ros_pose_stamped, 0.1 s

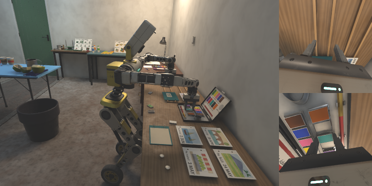R 529 -22 22, 1 0 -100, -98 -19 0, 46. L 338 402 96, 1 0 -100, 100 4 1, 60. Base. Camera 401 -1204 596, -21 90 -38, 97 24 4
right_pose: {position: {x: 0.5286, y: -0.0216, z: 0.0219}, orientation: {x: -0.772, y: 0.636, z: -0.002, w: 0.001}}
right_gripper: {position: 0.0456}
left_pose: {position: {x: 0.3377, y: 0.4020, z: 0.0963}, orientation: {x: 0.694, y: 0.720, z: 0.002, w: 0.001}}
left_gripper: {position: 0.0596}
base: {forward: 0.0000, left: 0.0000, turn_left: 0.000}

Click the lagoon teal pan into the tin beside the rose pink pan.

right_pose: {position: {x: 0.5287, y: -0.0216, z: 0.0239}, orientation: {x: -0.772, y: 0.635, z: -0.002, w: 0.000}}
right_gripper: {position: 0.0357}
left_pose: {position: {x: 0.3378, y: 0.4019, z: 0.0966}, orientation: {x: 0.694, y: 0.720, z: 0.002, w: 0.002}}
base: {forward: -0.0002, left: 0.0000, turn_left: 0.000}
